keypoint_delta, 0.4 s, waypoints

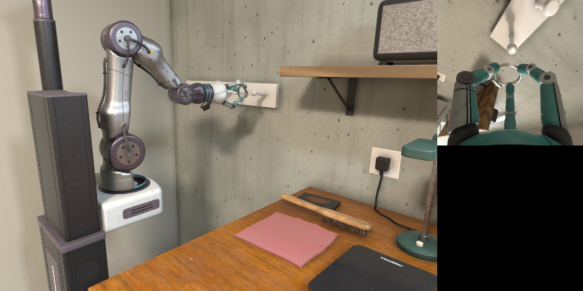R 72 74 1093, 81 1 58, -9 -98 15, 35, tips 0 -25 122, 17 10 122, -24 14 122. Camera 410, 0 24 97, 100 0 0

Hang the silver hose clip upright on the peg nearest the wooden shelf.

R531507536493482510495511504t500508497i491495496m511493496
